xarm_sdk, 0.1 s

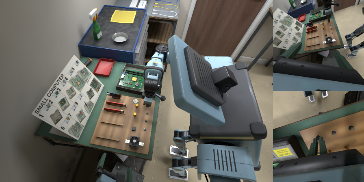R 397 -107 31, 1 1 -100, 6 100 1, 8. L 472 316 247, 14 -80 -58, -87 18 -46, 110. Base. Camera 374 424 911, 11 -57 -81, -98 -20 0
right.set_servo_cartesian([397.5, -107.2, 31.1, 179.5, 0.5, 176.4])
right.set_gripper_position(60)
left.set_servo_cartesian([471.6, 316.2, 246.6, -141.7, -41.9, -129.6])
left.set_gripper_position(850)
base.move(0.0, 0.0, 0.0)

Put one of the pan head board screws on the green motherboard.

right.set_servo_cartesian([401.6, -112.5, 54.1, 179.5, 0.5, 176.4])
right.set_gripper_position(1)
left.set_servo_cartesian([471.5, 316.2, 246.7, -141.7, -41.9, -129.6])
base.move(-0.1, -0.1, 0.0)
